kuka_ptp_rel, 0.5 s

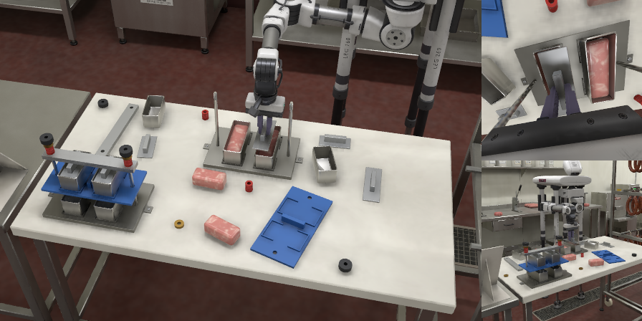R joints 94 95 -88 100 -85 91 5, 609 -359 908, 0 0 -100, 1 -100 0, 13. Torso joints 606. Base. Camera 2009 -109 2140, -70 -16 -69, -22 98 -1

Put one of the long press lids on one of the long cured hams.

PTP_REL {A1 -0.08, A2 -0.56, A3 -0.70, A4 1.55, A5 -0.65, A6 -0.71, A7 1.55}
GRIP(0.0)
